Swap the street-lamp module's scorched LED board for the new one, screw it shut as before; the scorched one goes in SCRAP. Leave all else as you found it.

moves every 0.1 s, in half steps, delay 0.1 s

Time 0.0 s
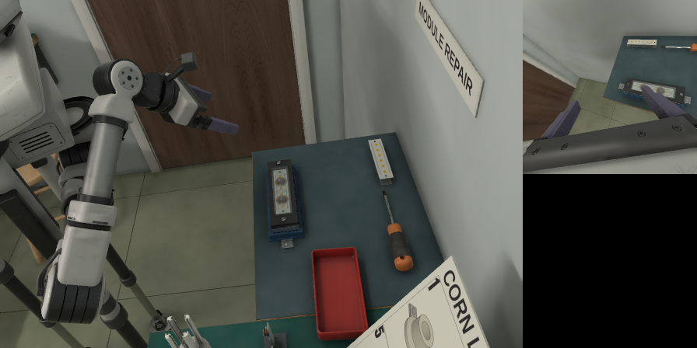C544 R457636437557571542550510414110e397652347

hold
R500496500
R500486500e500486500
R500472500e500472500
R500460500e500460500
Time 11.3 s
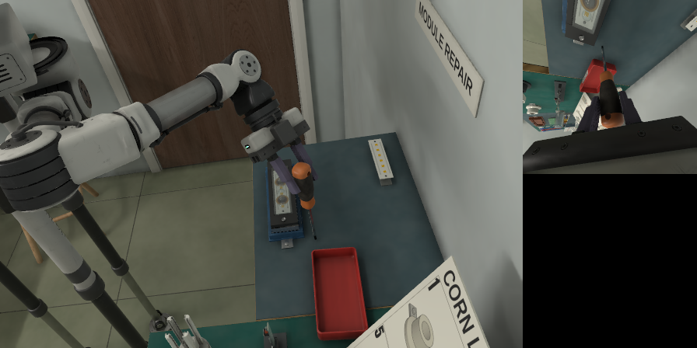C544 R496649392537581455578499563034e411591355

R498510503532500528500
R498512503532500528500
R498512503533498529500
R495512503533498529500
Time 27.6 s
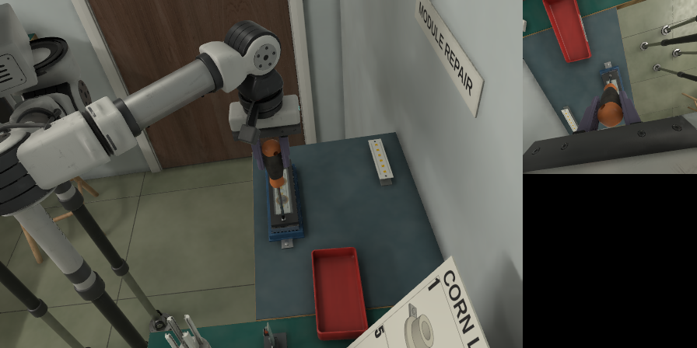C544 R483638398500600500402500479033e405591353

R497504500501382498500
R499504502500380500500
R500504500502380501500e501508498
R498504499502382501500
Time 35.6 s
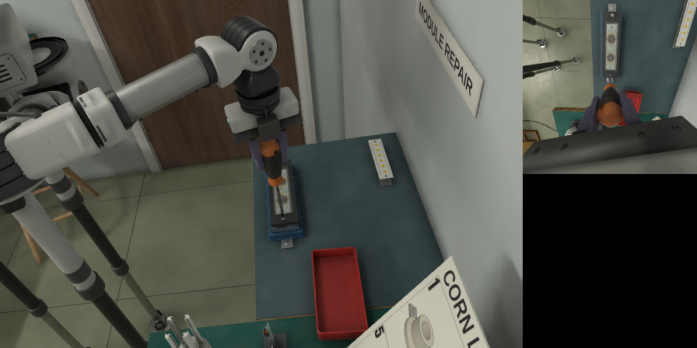C544 R483636397500600500598500519033e403584354

R499500502500618500500e500500500
R500500503500618500500e503504500
R502500501499618502500e502498501
R502500501499616502500e500494503
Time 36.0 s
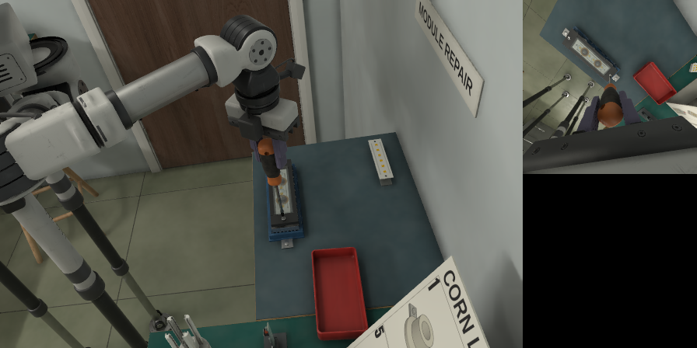C544 R483636397500600500571500429033e403585354

R502498501500616500500e502498501
R500500500500618500500e500500500
R500500500500618500500e501504498
R502500501499618502500e502498501
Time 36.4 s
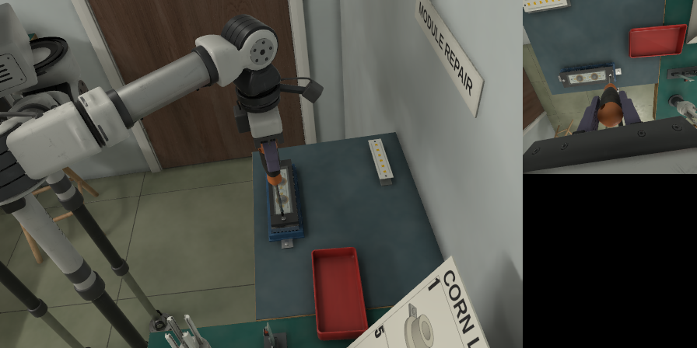C544 R483636398500600500492500400033e403585354

R502500501499618502500e504502501
R501498498499618502500
R501498498500616500500e499494502
R501500498498616499500e504514495
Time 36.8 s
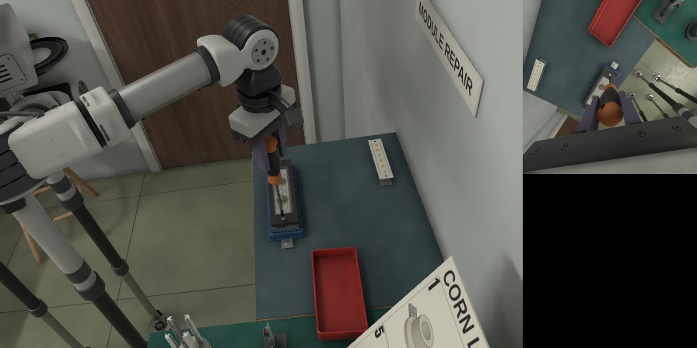C544 R483636398500600500419500442033e403583355

R501502498500618500500
R501500498499610502500e503504500
R500498500499570502500e505514497
R500500500500526500500
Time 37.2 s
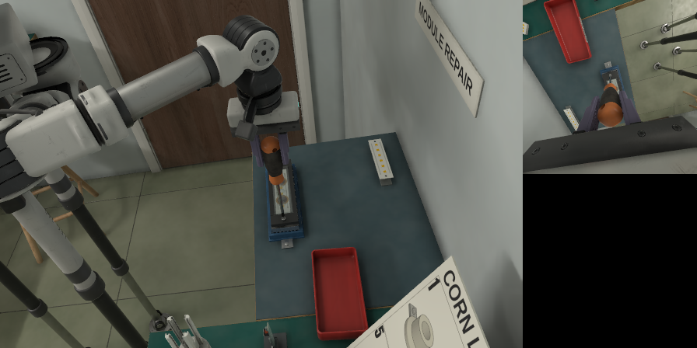C544 R483636397500600500402500518033e404586354

hold
hold
R500508500
R500518500500492500500
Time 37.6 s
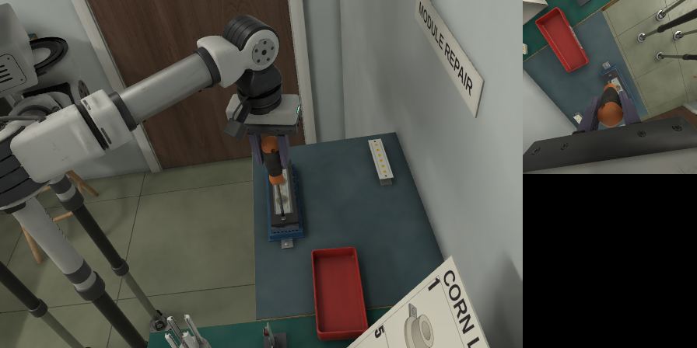C544 R483636397500600500403500522033e404586354

R500514503500452500500
R500506503500408500500
R499504502500386500500
R500504500503382500500
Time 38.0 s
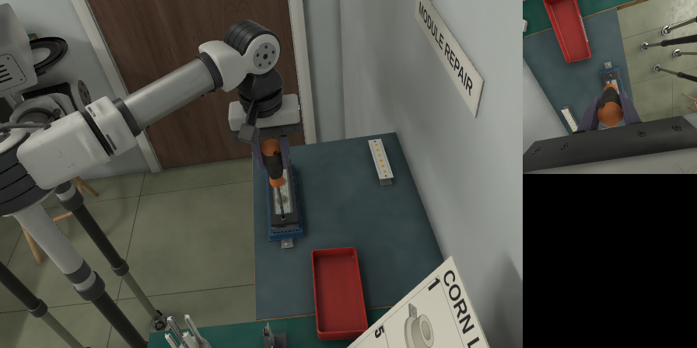C544 R483638398500600499401500489033e405589353

R499504502503382500500
R499504502500382500500e504520495
R499504502500382500500e500508497
R499504502502382501500
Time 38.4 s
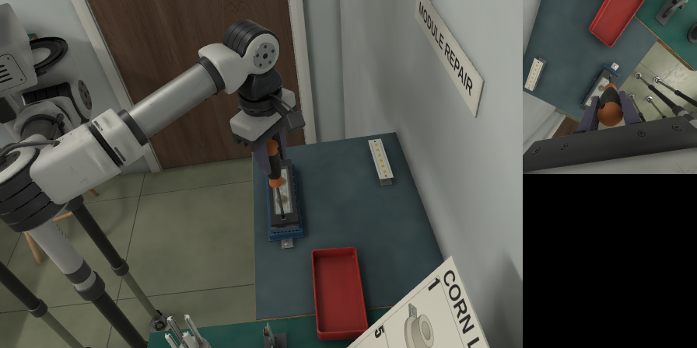C544 R483638398500600500444500417033e406595352

R498504499502380501500e496498499
R498504499502380501500
R498504499500382500500e500510497
R498504499500382500500e497496500
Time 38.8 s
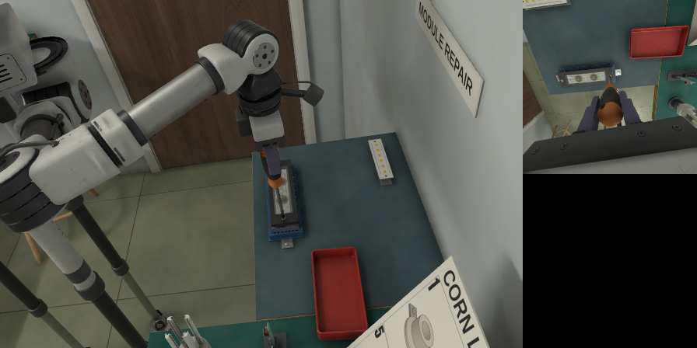C544 R483638397500600500537500407033e406596352

R498504499502380501500
R498504499500380500500e497498500
R500504500500382500500e497494500
R500504497502382501500
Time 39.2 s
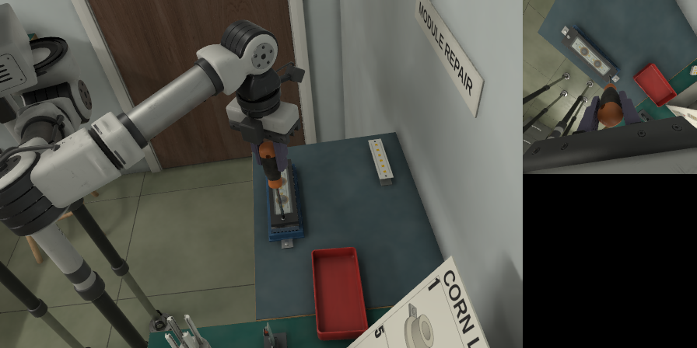C544 R483638397500600500591499458033e405596352

R501504498500380500500e497494500
R501504498500380500500
R501504498500382500500e501508498
R501504498500382500500e500500500
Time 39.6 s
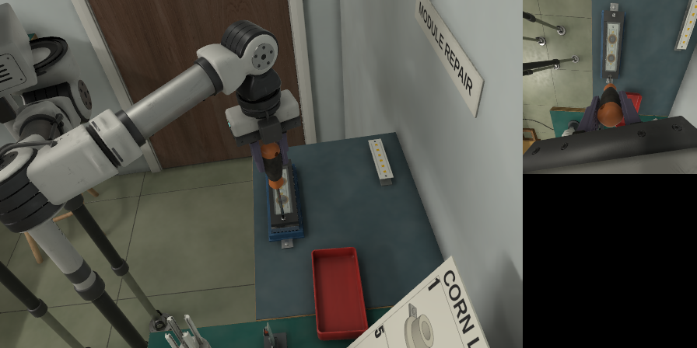C544 R483638397500600500586500552033e406596352

R501504498500382500500e500500500
R501502498500390500500
R503494500500430500500e503504500
R501486498500480500500e495470506
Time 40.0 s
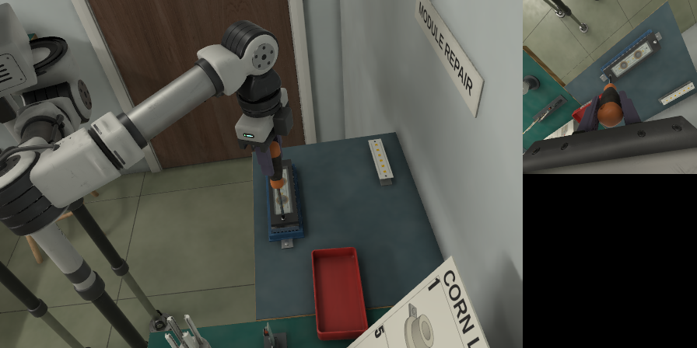C544 R483638397500600500529500596033e406597352

R500486500500542500500e487448510
R497492500500592500500e488458509
R497498500500614500500e491474505
R498500499500616500500
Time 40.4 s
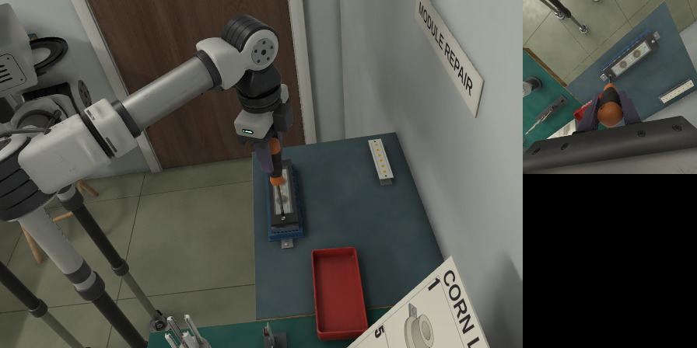C544 R483636397500600500559500581033e404589353

R499500502500616500500
R499498502500616500500e495480506
R499500502500618500500e500494503
R500500500500618500500e500500500
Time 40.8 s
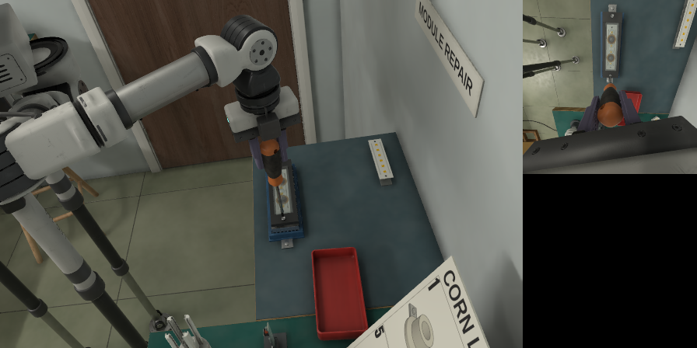C544 R483636397500600500598500519033e402584354

R500500500500618500500e502498501
R500498503500616500500e503504500
R500498503499616502500e503502500
R502500501499618502500e503504500
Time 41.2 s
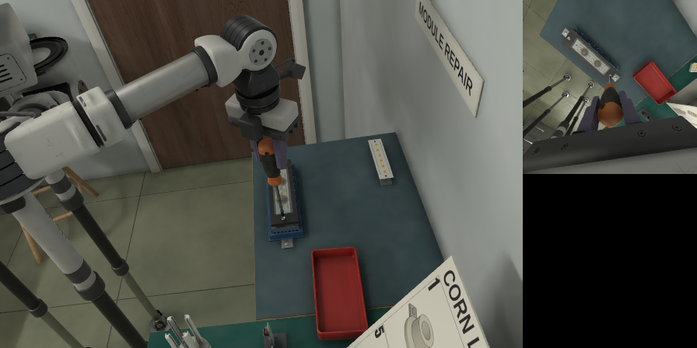C544 R483636398500600500571500430033e403585354

R502500501500618500500e502500501
R502500501500618500500e499494502
R500500500500618500500e502498501
R501500498499616502500e502498501
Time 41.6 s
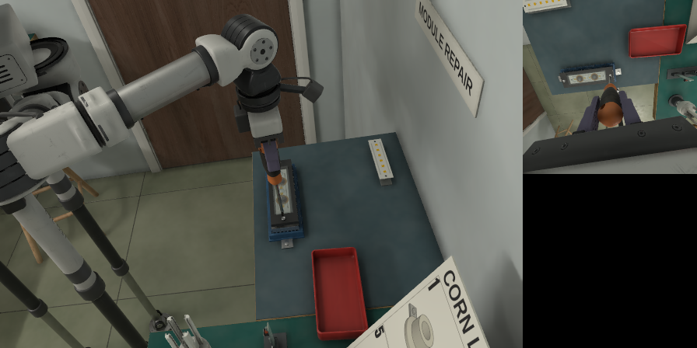C544 R483636398500600500492500400033e403584355

R501500498499616502500e503504500
R502498501500618500500e502498501
R502500501500618500500e499494502
R501500498499618502500e501504498
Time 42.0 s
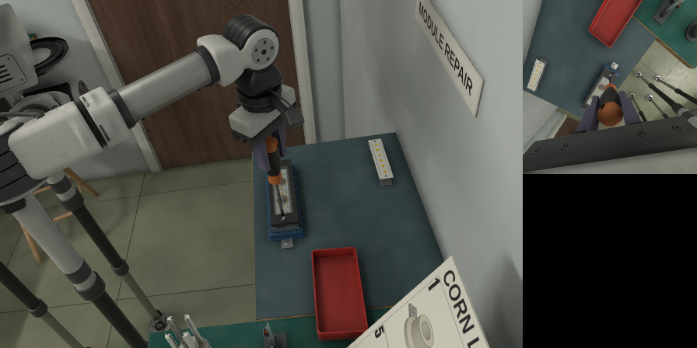C544 R483636398500600500426500433033e403584355

R500500497499618502500e500500500
R501500498500610500500e502510497
R500498500500570500500
hold
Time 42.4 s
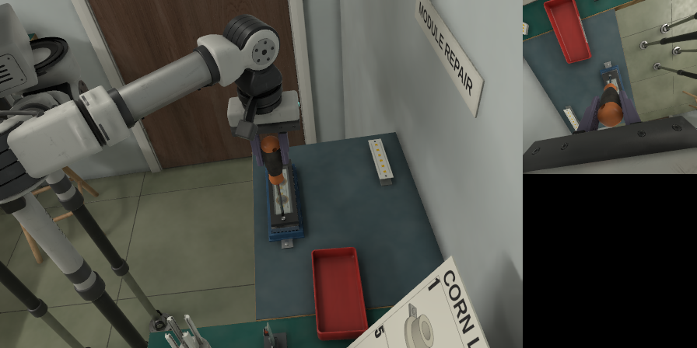C544 R483636397500600500402500518033e403585354

hold
R500500500500500500500
hold
R500510500
R500518500500492500500
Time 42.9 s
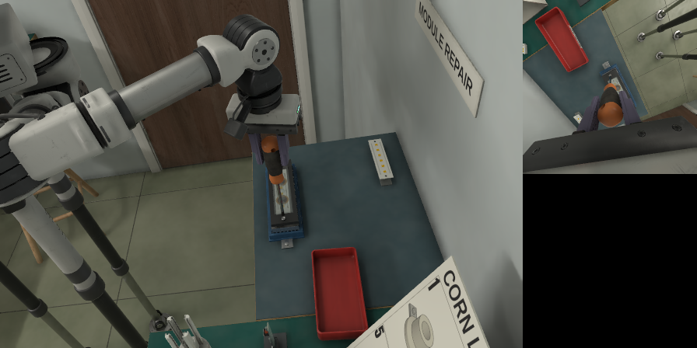C544 R483636397500600500403500522033e403585354

R500514500500452500500
R500504500500410500500e509540489
R500504500501390498500
R500504500501384498500
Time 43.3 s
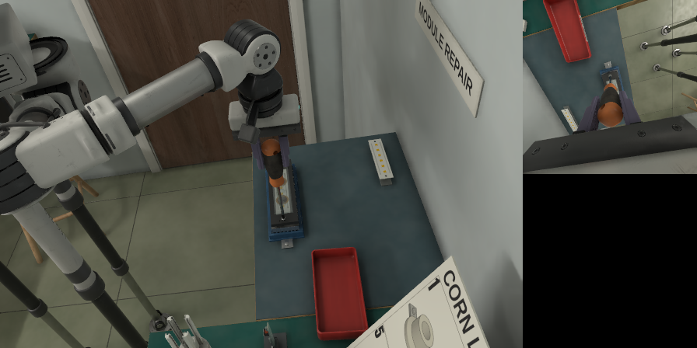C544 R483638397500600500402500479033e405592353

R499504502501382498500
R499504502500382500500e502514497
R499504502500384500500e498502499
R500504500501384498500
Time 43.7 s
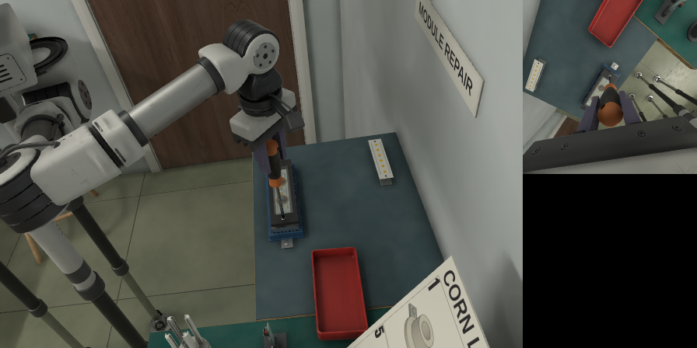C544 R483638397500600500451500413033e406595352

R500504500501382498500e498504499
R500504500500382500500e497496500
R500504500500384500500
R498504499501384498500e497498500
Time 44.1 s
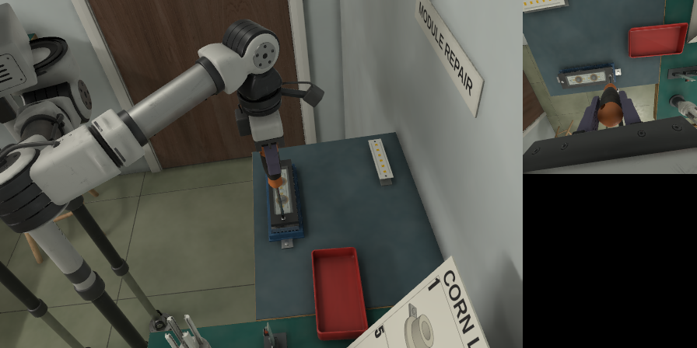C544 R483638398500600500534500406033e406596352

R498504499503384500500
R498504499501382498500e498504499
R500504500500382500500e499494502
R500504500502384501500
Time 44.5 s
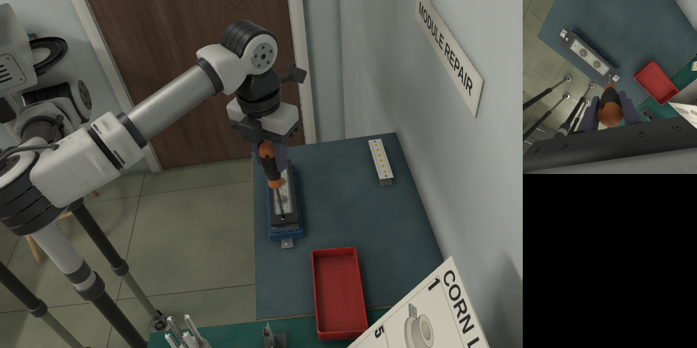C544 R483638397500600500593500464033e405595352

R500504500502384501500e498500499
R501504498500382500500e497494500
R501504498500382500500
R501504498500384500500e498502499
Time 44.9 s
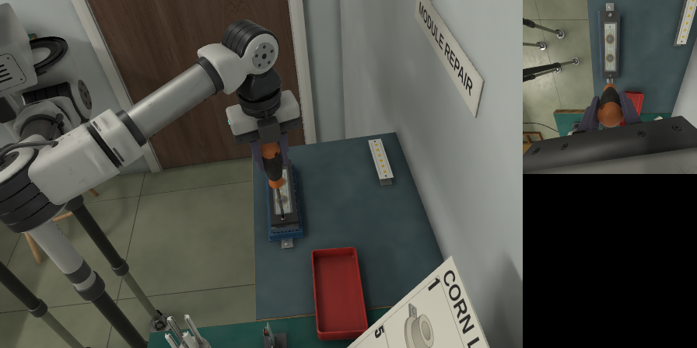C544 R483638397500600500589500546033e406596352

R501504498502384501500e498500499
R500504500502384501500
R500504500500384500500
R500504500500390500500
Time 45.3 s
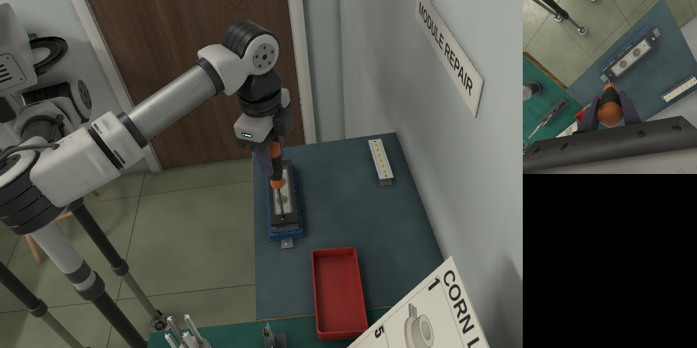C544 R483638397500600500534500594033e406597352

R500504500500430500500
R500504500500474500500
hold
hold
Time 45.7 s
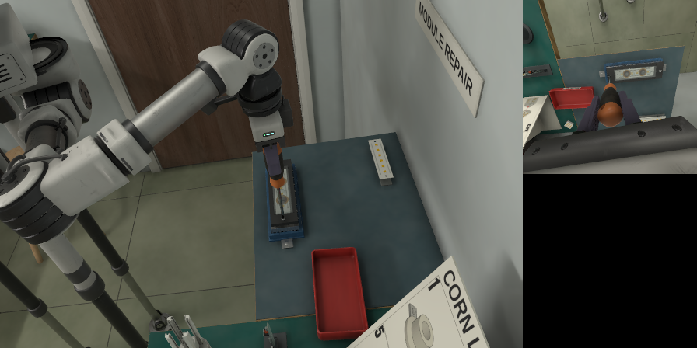C544 R483638397500600500483500599033e407601351

R500488500502520501500e488456506
R500472500500546500500e484434510
R499466502500576500500e487438513
R498474506500600500500
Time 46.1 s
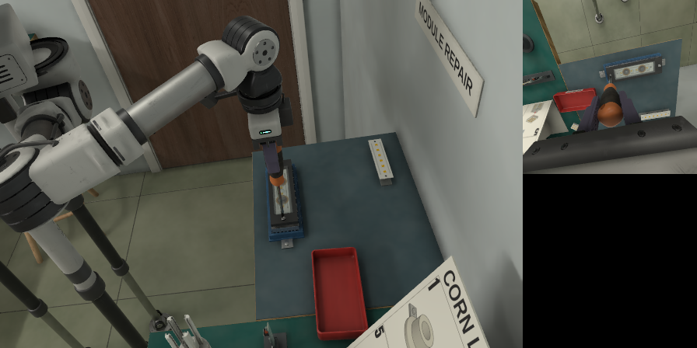C544 R483635397500600500499500600033e405593352

R499486517500610500500e500470510
R498494532500612500500
R499498540500612500500
R498498542500612500500e513478513
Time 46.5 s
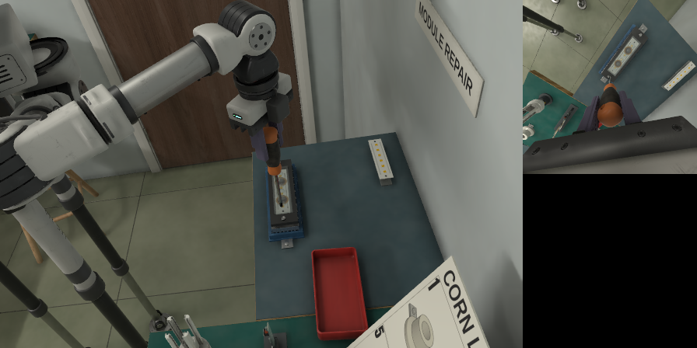C544 R483631401500600500569500572033e405585355

R498500544500612500500e522500507
R499500543500612500500e525506507
R499500543500614500500e523498510
R499498543500614500500e524502509
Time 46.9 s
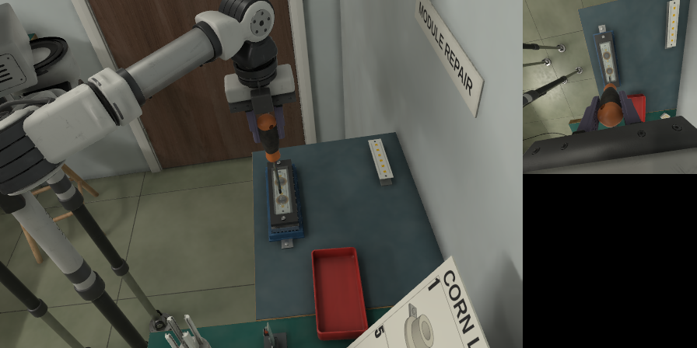C544 R482631411500600500599500488033e410583358

R499498543500612500500e524498511
R501500541500612500500e524500511
R499500543500614500500e527502511
R499500543500614500500e526498513
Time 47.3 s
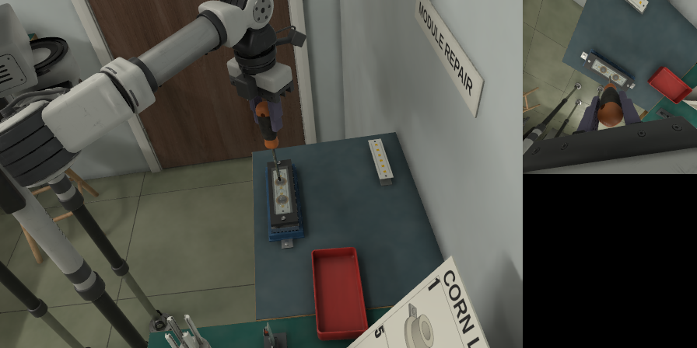C544 R482631419500600500566500425033e414582360

R501500541500612500500e527500514
R499500540500612500500e523494516
R499498540500614500500e526498515
R499498540500614500500e532510515
